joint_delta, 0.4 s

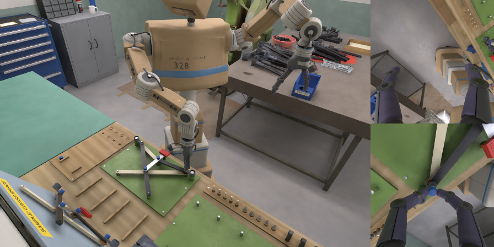R joints 78 0 -104 56 -72 -2 -27, 432 -109 74, 0 0 -100, -99 11 0, 13, tips 0 -15 146, 0 15 146. L joints 142 14 -146 71 -76 58 -142, 446 310 445, 0 0 -100, 0 -100 0, 126, tips 0 75 146, 0 -74 147. Torso joints 607. Base. Camera 1147 -311 900, -76 20 -61, 24 97 3

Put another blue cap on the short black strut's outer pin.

R499507502511501495503487t500506498i500492498 B500500500
